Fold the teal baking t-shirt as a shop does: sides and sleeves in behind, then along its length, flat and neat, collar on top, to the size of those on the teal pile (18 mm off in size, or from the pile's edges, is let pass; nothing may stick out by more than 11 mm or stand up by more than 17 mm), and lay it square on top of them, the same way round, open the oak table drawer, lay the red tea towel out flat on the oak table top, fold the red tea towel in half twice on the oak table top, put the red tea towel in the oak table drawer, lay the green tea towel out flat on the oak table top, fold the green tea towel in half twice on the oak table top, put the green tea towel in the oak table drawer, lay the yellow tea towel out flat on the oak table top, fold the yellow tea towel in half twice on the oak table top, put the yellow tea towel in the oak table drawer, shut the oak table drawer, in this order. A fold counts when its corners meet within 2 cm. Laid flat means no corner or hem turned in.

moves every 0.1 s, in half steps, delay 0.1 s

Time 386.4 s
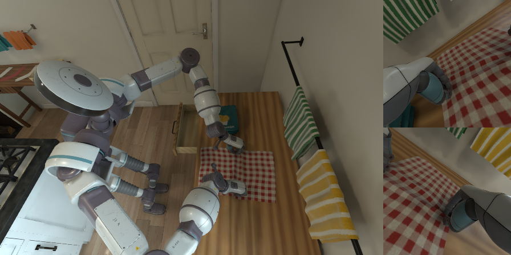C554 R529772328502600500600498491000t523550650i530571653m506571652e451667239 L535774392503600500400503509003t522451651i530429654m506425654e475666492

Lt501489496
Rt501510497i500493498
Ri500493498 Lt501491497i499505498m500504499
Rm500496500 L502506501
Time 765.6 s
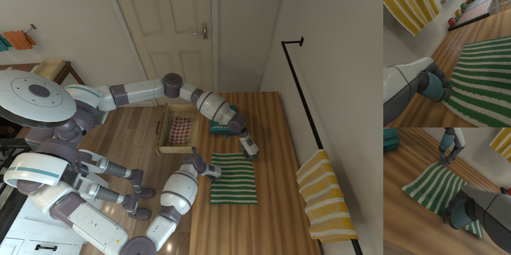C554 R497771352487599501599514492000t520551653i530562655m505559653e430686251 L552768379501600500435501576000t521450653i530435655m506437654e448686464

R497464493498504496500
R500464486499514494500
R499482476499524494500
R503492462497530493500e495494490
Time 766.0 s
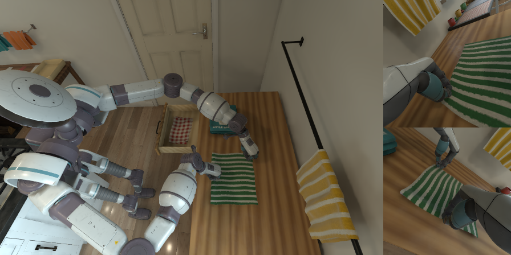C554 R496765351489599501599511487000t520551653i530562655m505559654e430684249 L553768379501600500435501576000t521450653i530435655m506437654e448686464

R504496453497534493500t501502499i499500499m500504500
R506496449497534493500t501500500i500502500m500505501
R505502448496534495500t501500500
R505502451496534495500t501502499i500499499m500501500
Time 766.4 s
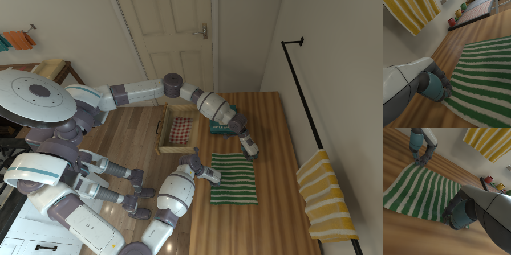C554 R497764341495600502593506463000t520551653i530565655m505562654e428684246 L553768379501600500435501576000t521450653i530435655m506437654e448686464

R506502454495534497500i500498499e498502499
R507506457497534498500e501504503
R507508457497534498500e501506503
R506512461497530498500
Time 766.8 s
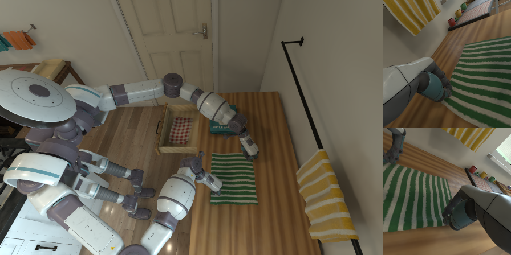C554 R499765330498600501579502438000t520551652i530565655m505563654e427686245 L552768379501600500435501576000t521450653i530435655m506437654e448686464

R507510467495526497500
R505510474497520498500
R502506482498514499500
hold
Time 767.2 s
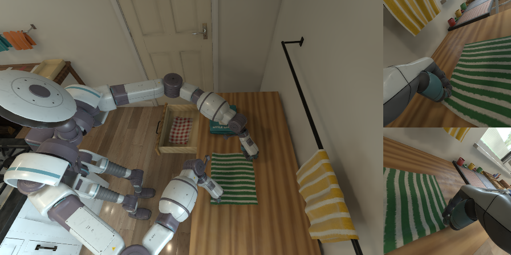C554 R500767323500600500568500426000t520551652i530565655m505563654e426688245 L552768379501600500435501576000t521450653i530435655m506437654e448686464

hold
hold
hold
R502506501 L500508500
R503512499 L500514500499500502500
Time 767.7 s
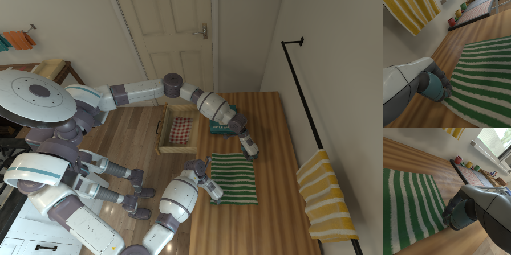C554 R500767322500600499565500424000t520551652i530565655m505563654e426688246 L552768379501600500435501576000t521450653i530435655m506437654e448686464

R500514500498500499500 L501518498
R500512500 L501516498
R500512500 L498518499
R502512501t501505499i499493499m501496500 L498516499
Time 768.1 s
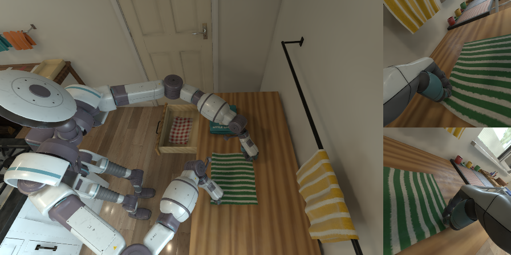C554 R500769322501600499565499424000t520551652i530565655m505563654e426689246 L553772379500600499435501576000t521450653i530435655m506437654e448688463

R502508501t502513496i499488496m501494498
Rt503519494i499485494m501492497 L501502498
Lt501495498i499505498m500502499
L500502500t502489496i499509497m500504498
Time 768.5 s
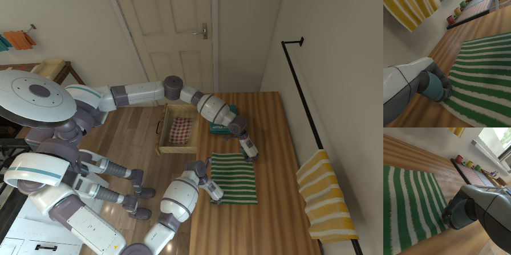C554 R500771322501600499565499424000t520552653i531562655m506561654e426690247 L552774379501600499435501576000t521449653i530436654m506437654e448689462

Ri498487495 Lt503483493i499513495m500506497
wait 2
L500500500
hold
R500502500 L500502500
L500504500
